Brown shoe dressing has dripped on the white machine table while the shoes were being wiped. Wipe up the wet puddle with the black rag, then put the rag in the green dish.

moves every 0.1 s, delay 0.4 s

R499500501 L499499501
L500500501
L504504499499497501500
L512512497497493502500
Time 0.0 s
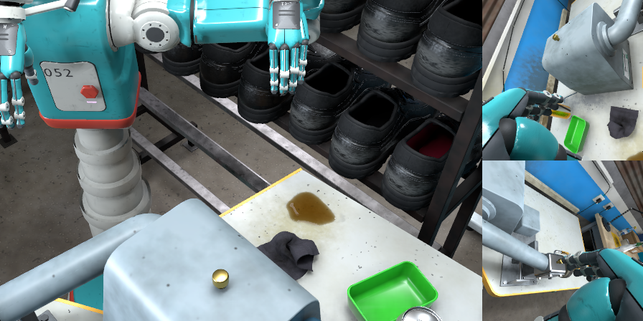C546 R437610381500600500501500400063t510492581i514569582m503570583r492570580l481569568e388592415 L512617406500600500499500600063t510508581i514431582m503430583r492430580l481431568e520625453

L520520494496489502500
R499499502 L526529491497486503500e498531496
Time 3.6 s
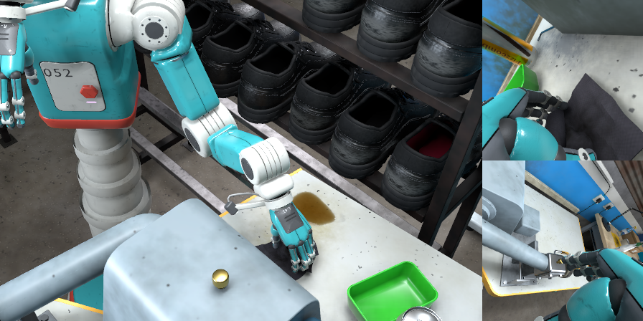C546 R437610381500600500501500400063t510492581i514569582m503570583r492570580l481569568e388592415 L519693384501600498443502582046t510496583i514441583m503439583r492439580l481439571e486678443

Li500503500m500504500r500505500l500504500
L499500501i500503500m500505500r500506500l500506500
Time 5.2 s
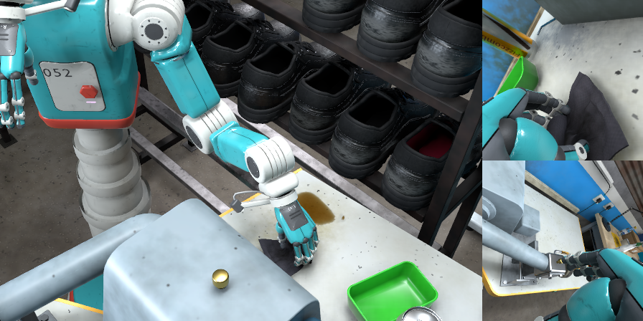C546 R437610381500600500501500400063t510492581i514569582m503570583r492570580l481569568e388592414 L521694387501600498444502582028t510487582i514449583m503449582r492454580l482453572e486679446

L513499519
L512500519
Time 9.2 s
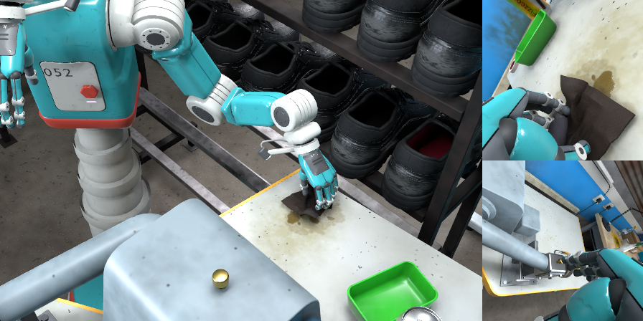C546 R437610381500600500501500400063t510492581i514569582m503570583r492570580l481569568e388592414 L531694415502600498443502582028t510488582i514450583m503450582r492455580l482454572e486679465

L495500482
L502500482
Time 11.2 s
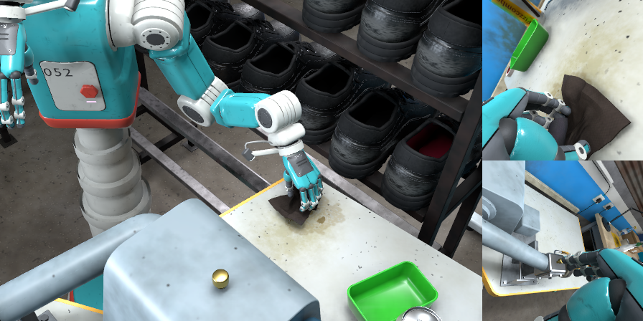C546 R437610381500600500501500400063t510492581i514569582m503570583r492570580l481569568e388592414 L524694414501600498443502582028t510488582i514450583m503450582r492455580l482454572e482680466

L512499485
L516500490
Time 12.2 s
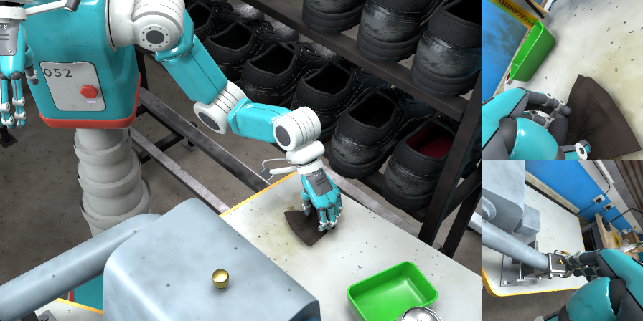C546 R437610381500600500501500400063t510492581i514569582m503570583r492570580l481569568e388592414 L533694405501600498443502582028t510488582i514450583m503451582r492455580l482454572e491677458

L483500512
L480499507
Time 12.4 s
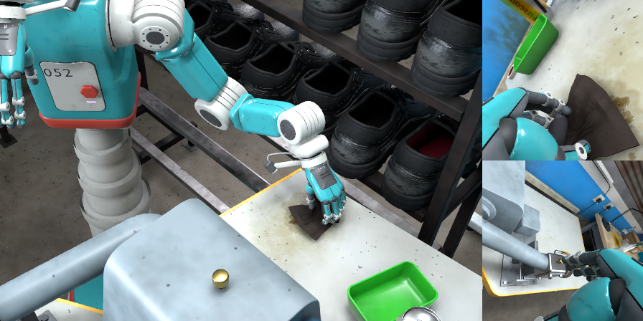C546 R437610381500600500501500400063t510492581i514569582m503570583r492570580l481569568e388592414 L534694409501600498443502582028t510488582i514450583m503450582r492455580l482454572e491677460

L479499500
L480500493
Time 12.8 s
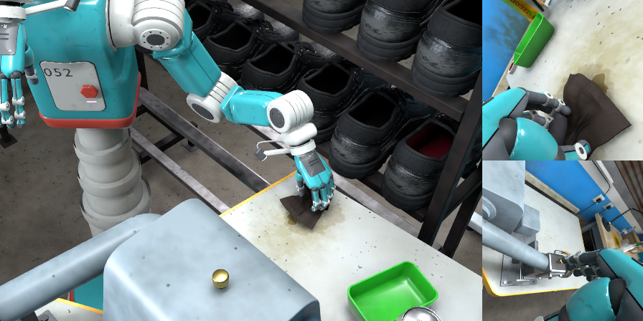C546 R437610381500600500501500400063t510492581i514569582m503570583r492570580l481569568e388592414 L529694415501600498443502582028t510488582i514450583m503450582r492455580l482454572e486678466

L497500481
L503500481
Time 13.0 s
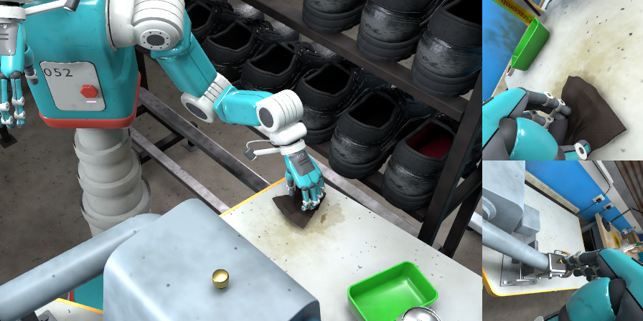C546 R437610381500600500501500400063t510492581i514569582m503570583r492570580l481569568e388592414 L525694414501600498443502582028t510488582i514450583m503450582r492455580l482454572e484679467

L510499485
L517499490
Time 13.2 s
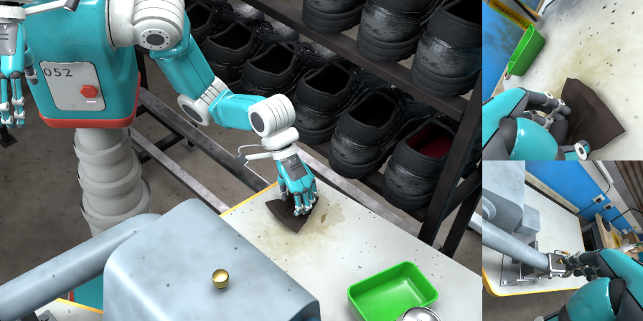C546 R437610381500600500501500400063t510492581i514569582m503570583r492570580l481569568e388592414 L522694411501600498443502582028t510488582i514450583m503450582r492455580l482454572e482680466

L520499493
L521500494
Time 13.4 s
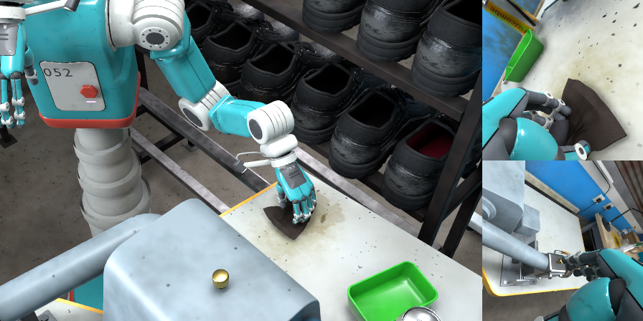C546 R437610381500600500501500400063t510492581i514569582m503570583r492570580l481569568e388592414 L522694407501600498443502582028t510488582i514450583m503451582r492455580l482454572e483680463

L521499495
L521499495
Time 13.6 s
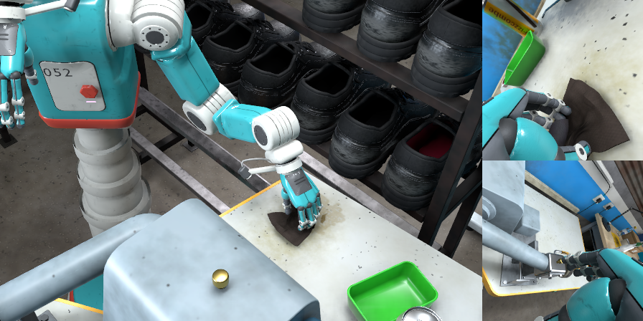C546 R437610381500600500501500400063t510492581i514569582m503570583r492570580l481569568e388592414 L525694403501600498443502582028t510488582i514450583m503451582r492455580l482454572e485680460

L521500495
L521500495
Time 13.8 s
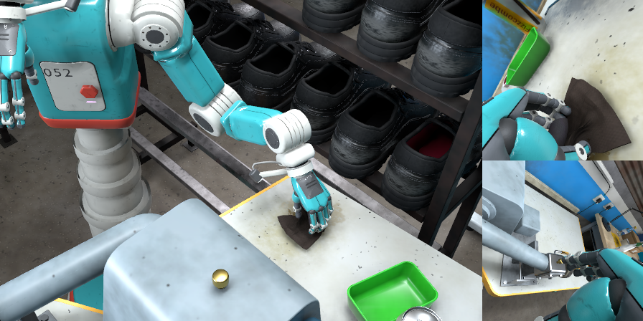C546 R437610381500600500501500400063t510492581i514569582m503570583r492570580l481569568e388592414 L529694402501600498444502583028t510488582i514450583m503451582r492455580l482454572e488679458

L521499495t500499500
L521499494
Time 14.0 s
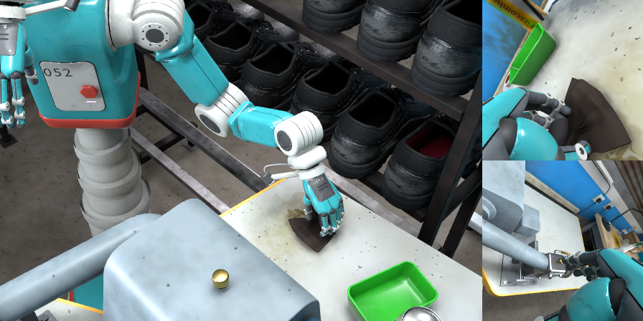C546 R437610381500600500501500400063t510492581i514569582m503570583r492570580l481569568e388592414 L534694401501600498444502583028t510488582i514450583m503451582r492455580l482454572e491677456

L520500495
L517500496
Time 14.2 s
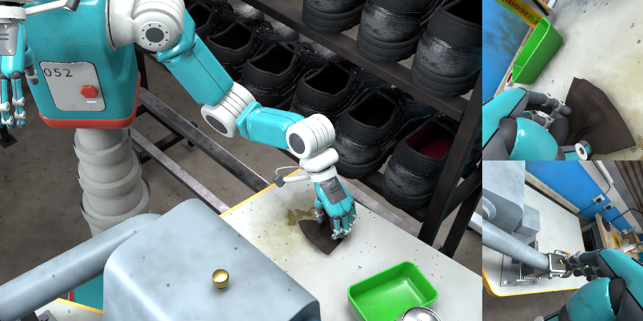C546 R437610381500600500501500400063t510492581i514569582m503570583r492570580l481569568e388592414 L539694399501600498444502582028t510488582i514450583m503451582r492455580l482454572e494675454

L509499498
hold
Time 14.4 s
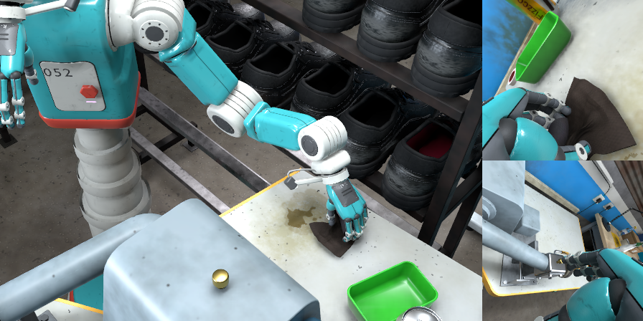C546 R437610381500600500501500400063t510492581i514569582m503570583r492570580l481569568e388592414 L543694398501600498443502582028t510488582i514450583m503451582r492455580l482454572e497673452

hold
hold
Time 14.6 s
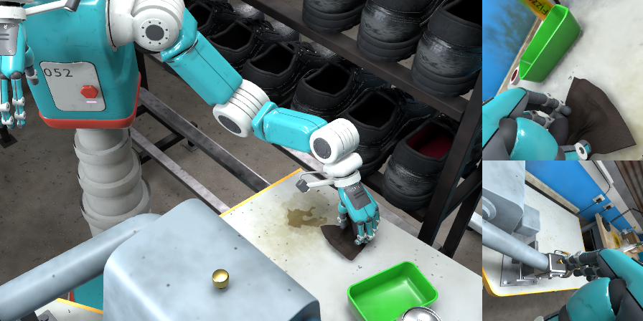C546 R437610381500600500501500400063t510492581i514569582m503570583r492570580l481569568e388592414 L548694397501600498443502582028t511488582i514450583m503451582r492455580l482454572e500671449

hold
L499500501
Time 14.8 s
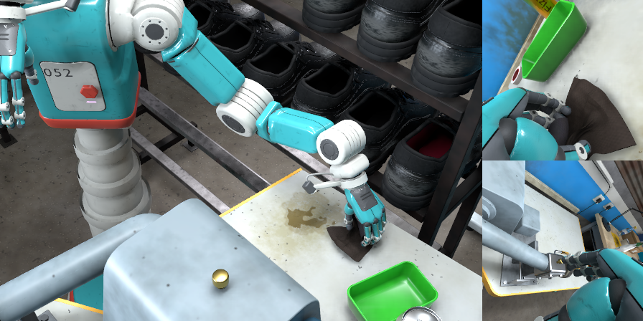C546 R437610381500600500501500400063t510492581i514569582m503570583r492570580l481569568e388592414 L549694396501600498443502582027t511488582i514450583m503451582r492455580l482454572e502669448

hold
hold
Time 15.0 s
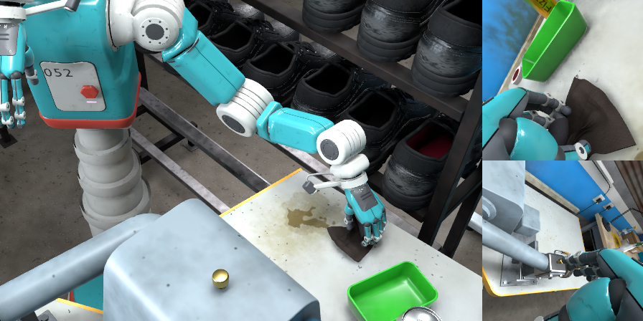C546 R437610381500600500501500400063t510492581i514569582m503570583r492570580l481569568e388592414 L549694396501600498443502582027t510488582i514450583m503451582r492455580l482454572e502669448

L490500501
L482500501
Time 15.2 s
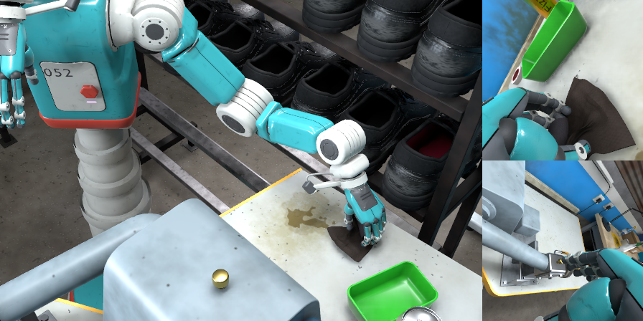C546 R437610381500600500501500400063t510492581i514569582m503570583r492570580l481569568e388592414 L549694396501600498443502582027t510488582i514450583m503451582r492455580l482454572e502669448

L479500501
L478500501
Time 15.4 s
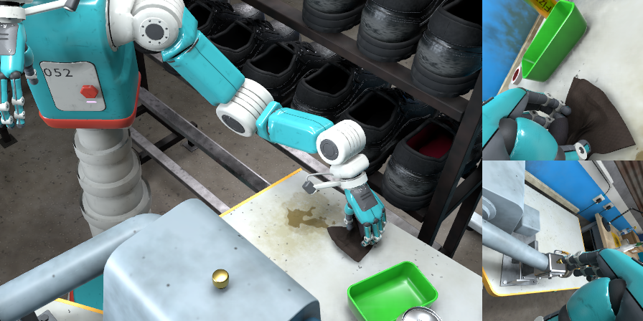C546 R437610381500600500501500400063t510492581i514569582m503570583r492570580l481569568e388592414 L549694396501600498443502582027t510488582i514450583m503451582r492455580l482454572e502669448

L478500501
L478500501
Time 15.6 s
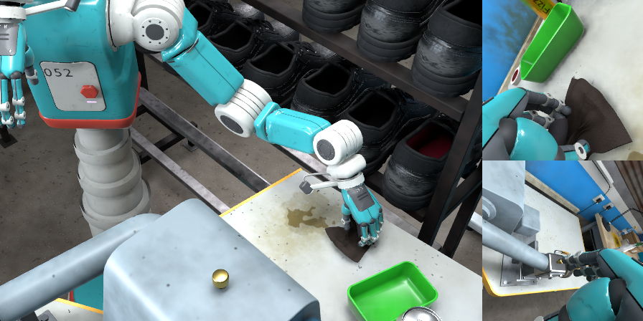C546 R437610381500600500501500400063t510492581i514569582m503570583r492570580l481569568e388592414 L547694396501600498443502582027t510487582i514450583m503450582r492455580l482454572e501670448

L478500501e486509501
L479500501
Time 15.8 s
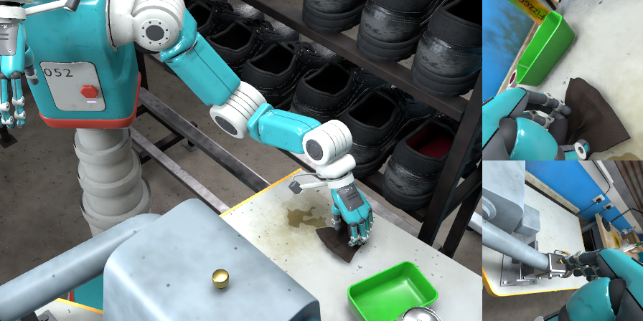C546 R437610381500600500501500400063t510492581i514569582m503570583r492570580l481569568e388592414 L544694396501600498443502582027t510487582i514450583m503450582r492455580l482454572e499672450

L479500501
L478500502
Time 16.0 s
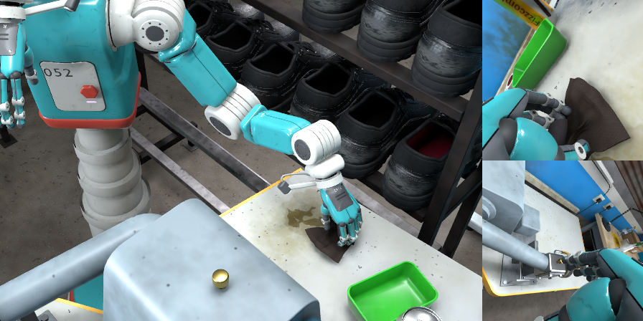C546 R437610381500600500501500400063t510492581i514569582m503570583r492570580l481569568e388592414 L539694396502600498443502582027t510487582i514450583m503450582r492455580l482454572e496674451

L478500502
L478500502
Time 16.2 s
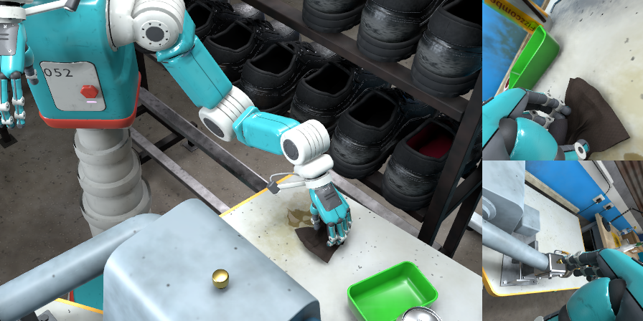C546 R437610381500600500501500400063t510492581i514569582m503570583r492570580l481569568e388592414 L534694396502600498443502582027t510487582i514450583m503450582r492455580l482454572e493676451

L479500503
L480500505
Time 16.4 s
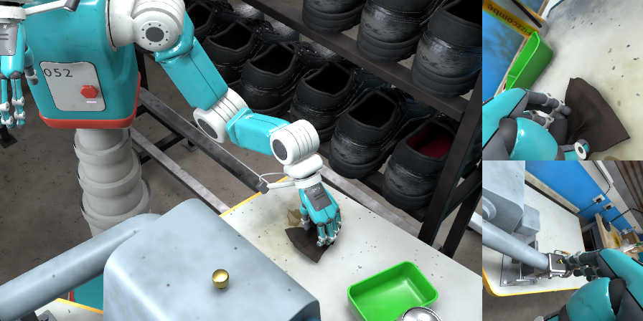C546 R437610381500600500501500400063t510492581i514569582m503570583r492570580l481569568e388592414 L530694396502600498443502582027t510487582i514450583m503450582r492455580l482454572e491677452

L482500508
L486500512
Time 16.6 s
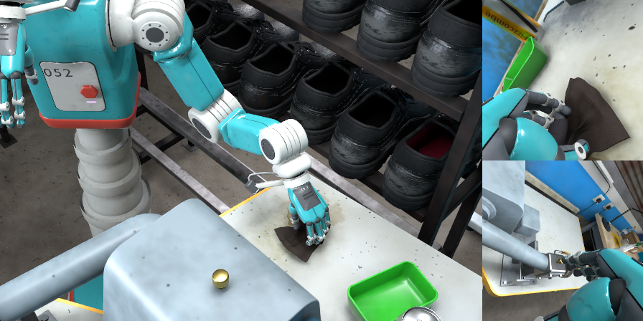C546 R437610381500600500501500400063t510492581i514569582m503570583r492570580l481569568e388592414 L525694396502600498443502582027t510487582i514450583m503450582r492455580l482454572e488679453

L496500515
L506500515
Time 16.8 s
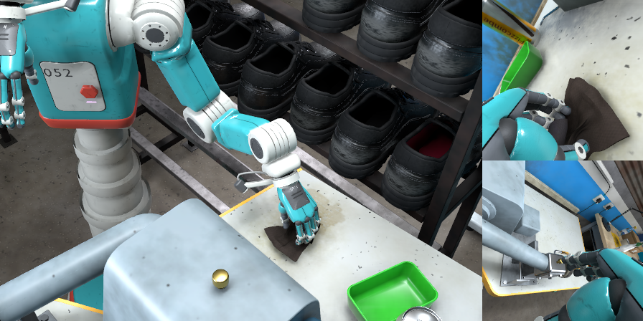C546 R437610381500600500501500400063t510492581i514569582m503570583r492570580l481569568e388592414 L521694397501600498443502582027t510487582i514450583m503450582r492455580l482454572e486680454

L514500512
L518500508
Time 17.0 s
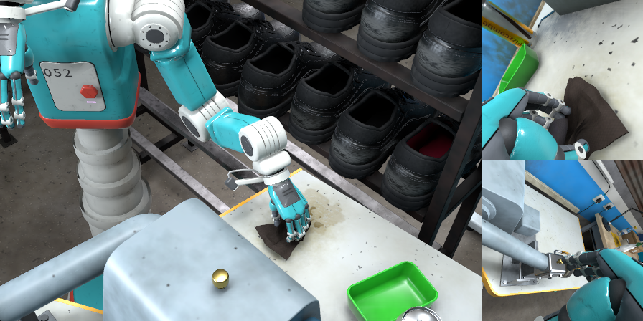C546 R437610381500600500501500400063t510492581i514569582m503570583r492570580l481569568e388592414 L518694398502600498444503582027t510487582i514450583m503450582r492455580l482454572e483681456

L520500503
L520500500
